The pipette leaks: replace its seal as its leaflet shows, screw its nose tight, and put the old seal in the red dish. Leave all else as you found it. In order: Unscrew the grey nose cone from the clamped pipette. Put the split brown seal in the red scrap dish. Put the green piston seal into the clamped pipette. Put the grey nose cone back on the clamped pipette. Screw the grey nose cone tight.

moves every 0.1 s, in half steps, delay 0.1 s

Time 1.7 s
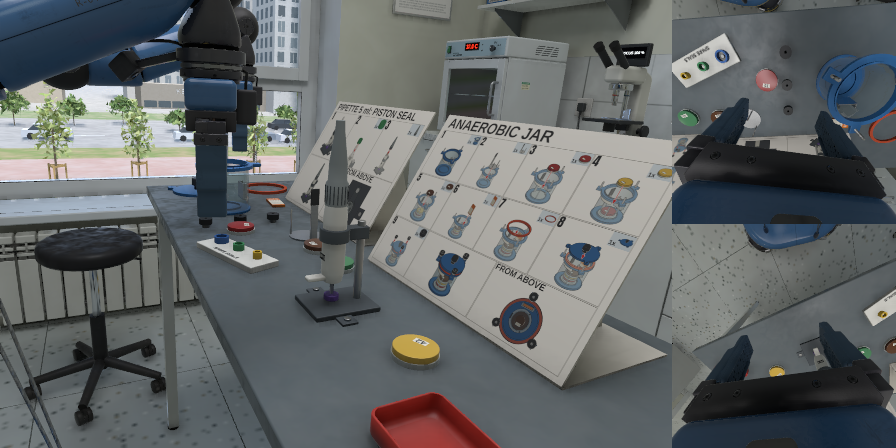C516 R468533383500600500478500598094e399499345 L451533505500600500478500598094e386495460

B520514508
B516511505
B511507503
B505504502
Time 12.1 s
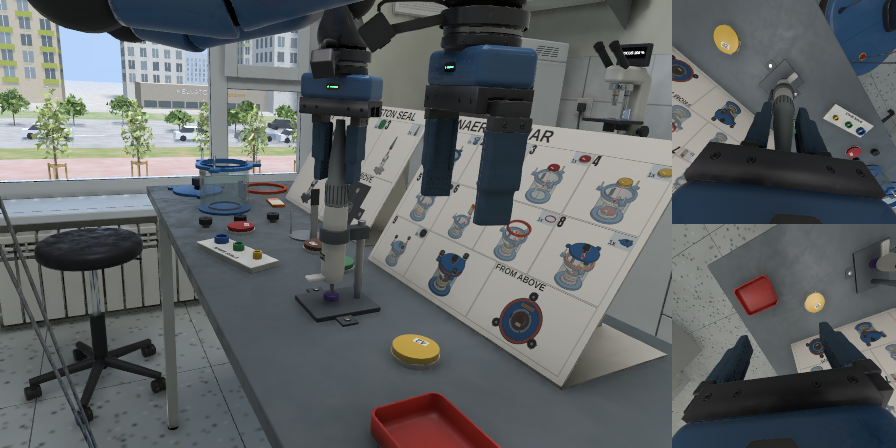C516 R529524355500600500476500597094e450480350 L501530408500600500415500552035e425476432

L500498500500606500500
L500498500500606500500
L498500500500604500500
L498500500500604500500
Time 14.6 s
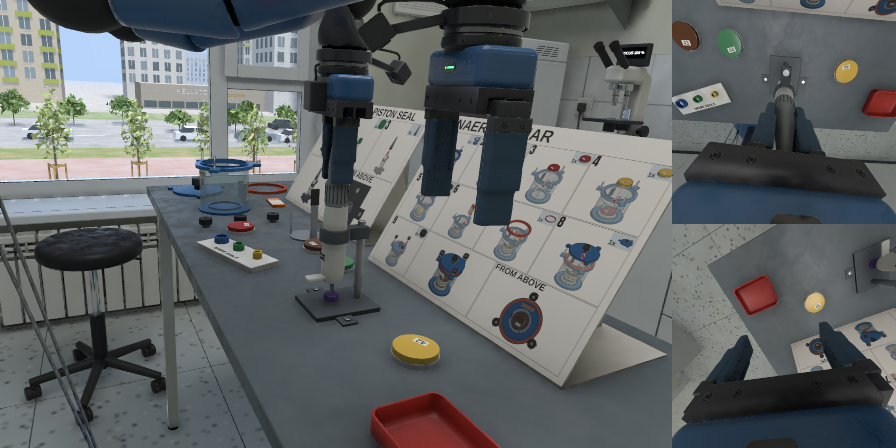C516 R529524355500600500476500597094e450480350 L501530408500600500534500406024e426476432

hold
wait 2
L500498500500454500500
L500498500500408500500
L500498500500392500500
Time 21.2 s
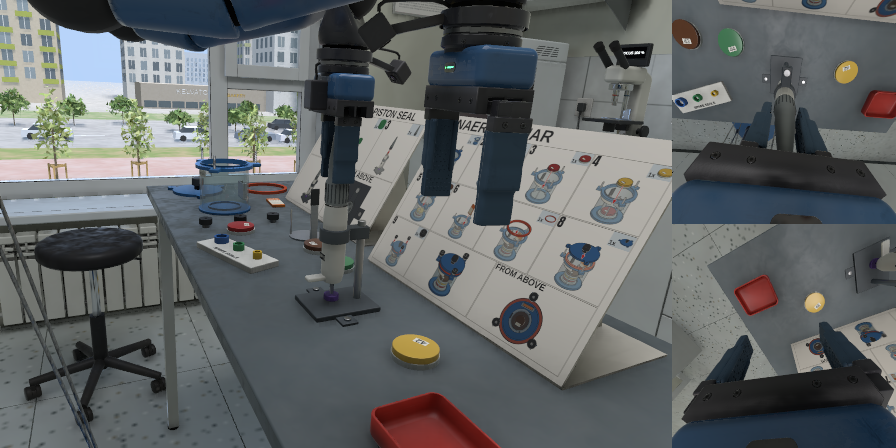C516 R529524355500600500476500597094e450480350 L501530408500600500534500406035e426476432

L500498500500500500465
hold
hold
L498500500
hold
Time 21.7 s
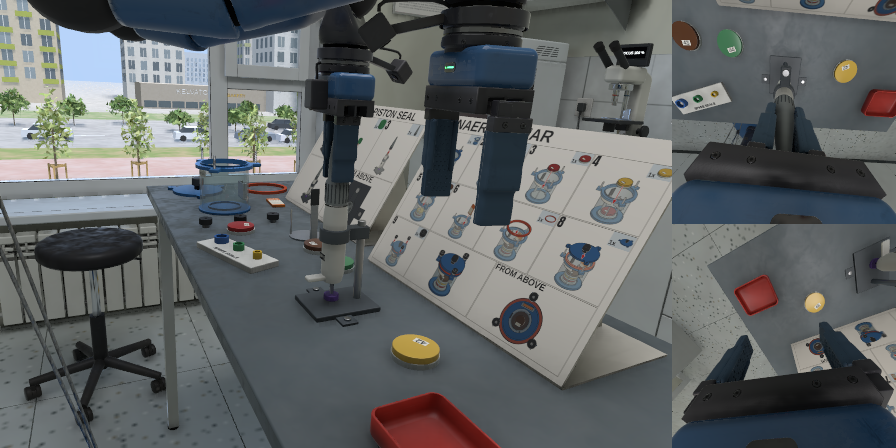C516 R529525354500600500476500597094e450480350 L502529408500600500534500406024e426476432

hold
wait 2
L498500500500454500500
L498500500500408500500
L498500500500392500500
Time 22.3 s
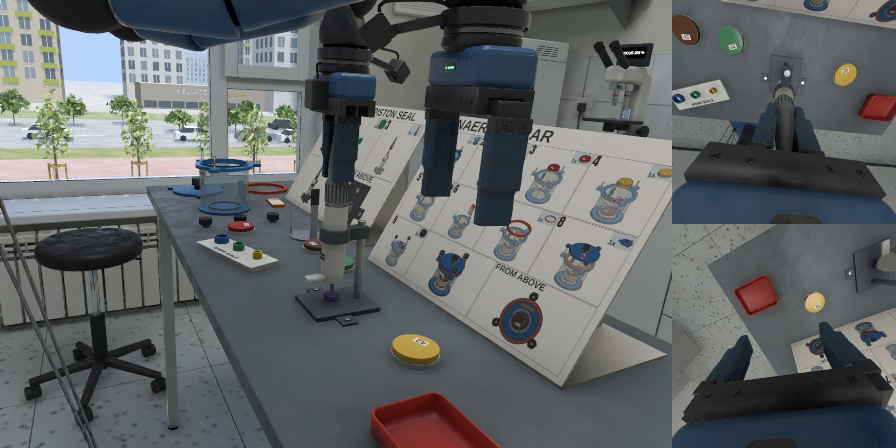C516 R529525354500600500476500597094e450480350 L501529408500600500547500412024e426476432

L498500500500392500500
L498500500500392500500
L498500500500392500500
L498500502502392500500
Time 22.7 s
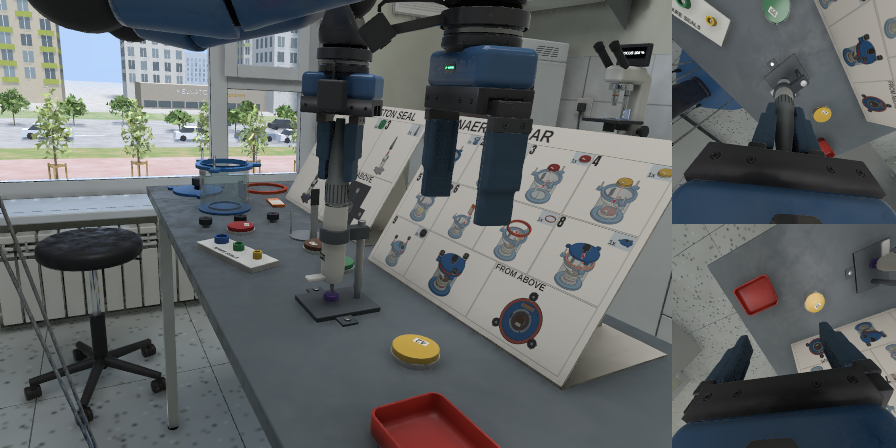C516 R529525355500600500476500597094e450480350 L501529408500600500597500475024e426476433

L498500502502392500500
L498500500500392500500
L498500500500392500500
L498500500500390500500
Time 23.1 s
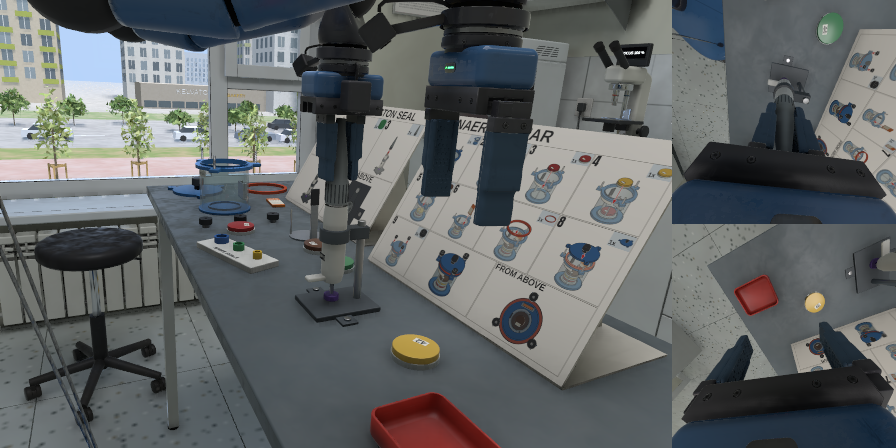C516 R529525354500600500476500597094e450480350 L501529408500600500584500555024e426476433

L498500500500390500500
L498500500500392500500
L498502500500392500500
L498502502500392502500
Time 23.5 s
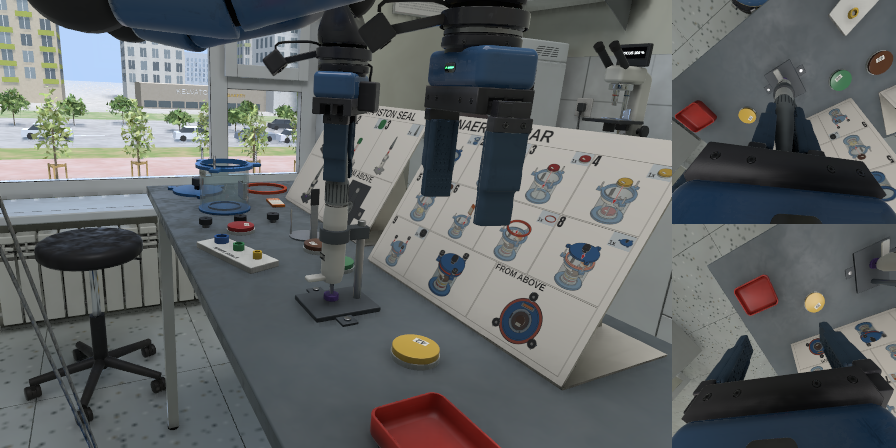C516 R529525355500600500476500597094e450480350 L501529408500600500515500599024e425476433

L498502502500392502500
L498502500500392500500
L498502500500392500500
L498502500500392502500
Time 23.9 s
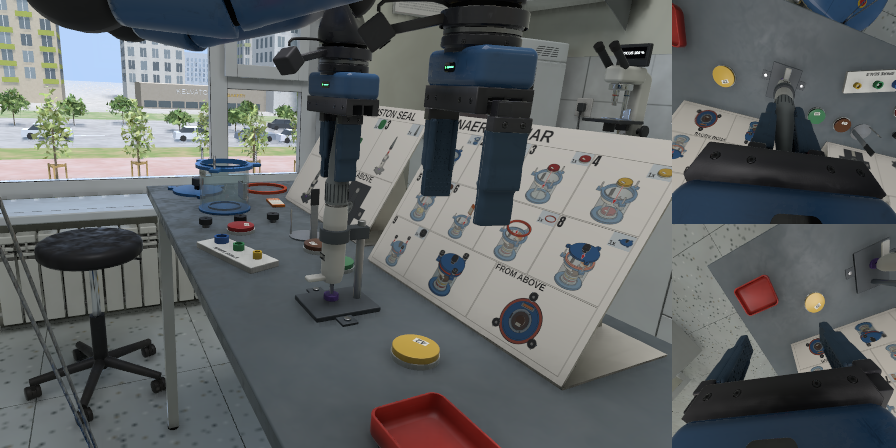C516 R529524354500600500476500597094e450480350 L501529408500600500438500578024e425476433

L498502500500392500500
L498502502500392500500
L498502502500392502500
L498502500500392500500
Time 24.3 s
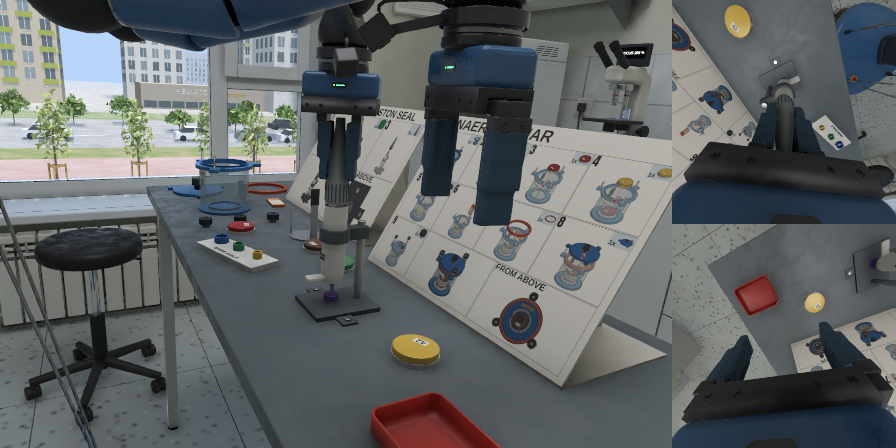C516 R529524355500600500476500597094e450480350 L502529408500600500400500506024e426476432

L498502500500390500500
L498502500500392500500
L498502500500400500511
L498502502500438500500
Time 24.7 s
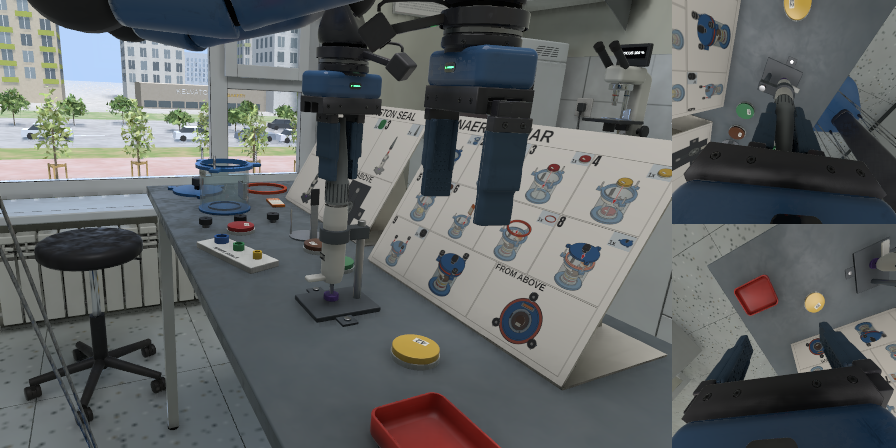C516 R529524355500600500476500597094e450480350 L502529408500600500428500430024e426476432

L498502502500478500500
hold
L500498500500504500500
L500498498500518500500
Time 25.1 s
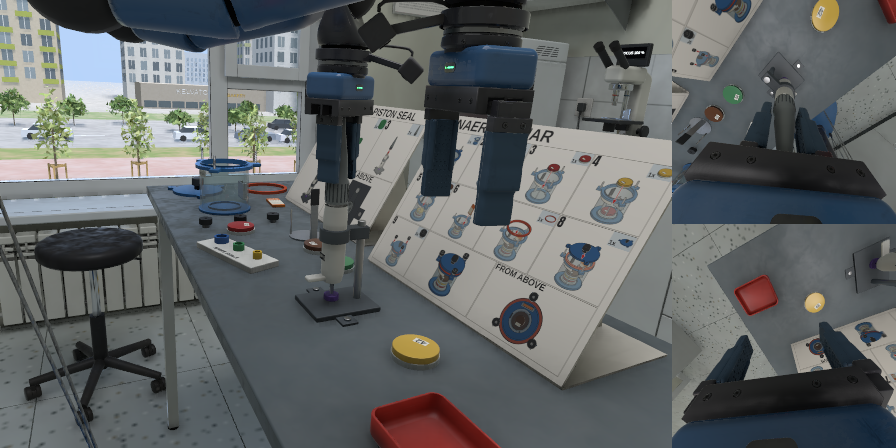C516 R529524355500600500476500597094e450480350 L501530408500600500451500413035e425476433

L500498498500536500500
L500498500500564500500
L500498500500588500500
L500498500500596500500
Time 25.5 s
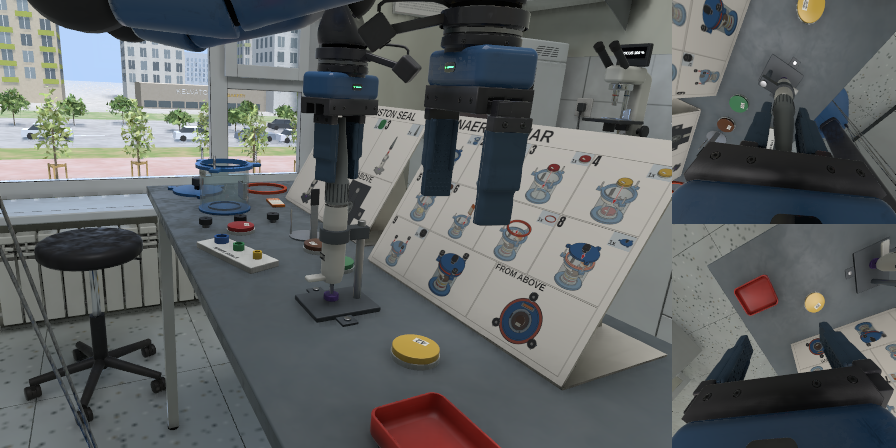C516 R529524355500600500476500597094e450480350 L501529408500600500428500431035e425476432

L500498500500598500500
L500498500500600500500
L500500500500600500500
L498500500500598500500
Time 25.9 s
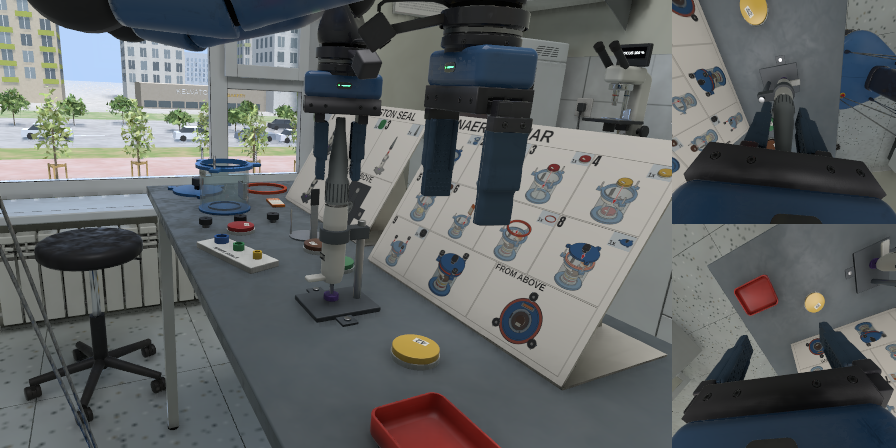C516 R529524355500600500476500597094e450480350 L501529408500600500400500499035e425476432

L498500500500598500500
L500500500500600500500
L500500500500600502500
L500498500500600502500
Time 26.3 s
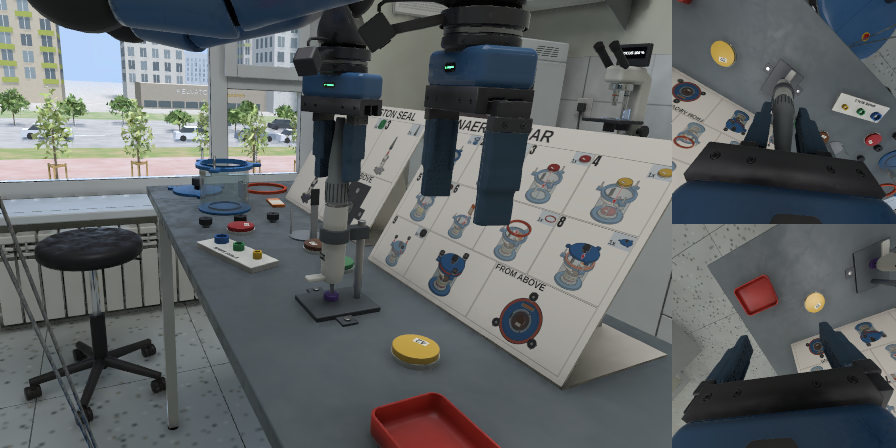C516 R529524355500600500476500597094e450480350 L501529408500600500427500569035e425476432

L500498500500598500500
L500500500500598500500
L498500500500600500500
L498498500500600500500
